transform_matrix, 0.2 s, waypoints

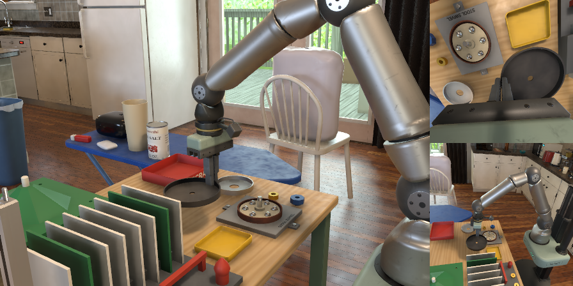R 525 -7 105, -1 -1 -100, 18 98 -1, 3. Base. Camera -58 817 533, 54 -78 -32, -83 -56 -2
matrix: -0.983 0.183 -0.006 0.525 0.183 0.983 -0.007 -0.007 0.004 -0.008 -1.000 0.105; gripper: 0.003
base: 0.000 0.000 0.000

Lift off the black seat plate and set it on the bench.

matrix: -0.985 0.175 0.001 0.548 0.175 0.985 -0.003 0.018 -0.002 -0.003 -1.000 0.070; gripper: 0.000
